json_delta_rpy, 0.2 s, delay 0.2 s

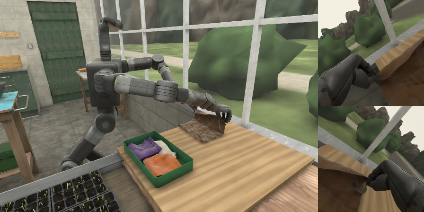R 690 -176 867, 28 10 -96, 91 29 29, 0, tips 14 39 125, 21 50 126, 3 49 126, -12 47 122, -28 49 109. L 582 50 867, 33 -4 -94, -90 -30 -30, 0, tips 15 -34 124, 22 -48 125, 4 -46 125, -12 -47 122, -28 -49 109. Base. Camera 196 -1177 1379, 9 93 -36, 99 -12 -4

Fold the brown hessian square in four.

{"right": {"position": {"x": -10.6, "y": -5.0, "z": -4.6}, "rotation": {"roll": 0.7, "pitch": -2.0, "yaw": -0.1}}, "left": {"position": {"x": -11.0, "y": -4.8, "z": -4.9}, "rotation": {"roll": 1.1, "pitch": -1.6, "yaw": 0.0}}}
